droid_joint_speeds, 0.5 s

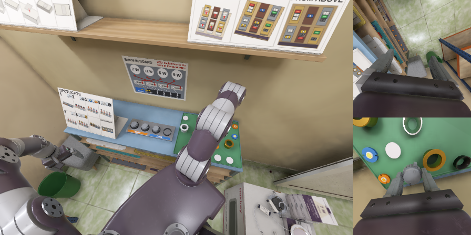R joints 77 42 38 59 0 41 -15, 166 -653 74, 0 -1 -100, 89 46 -1, 49. L joints 5 52 1 86 0 41 -5, 536 228 130, 0 0 -100, 0 100 0, 94. Torso joints 744. Base. Head -42 53. Camera -3 -53 812, 45 -41 -80, -67 -74 0

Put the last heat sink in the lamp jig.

[-0.48, -0.54, 0.35, 0.58, 0.00, -0.39, 1.06, 0.57, 0.00, 0.00, 0.00, 0.00, 0.00, 0.00, 0.00, 0.00, 0.000, 0.000, 0.000, 0.000, 0.00, 0.00]
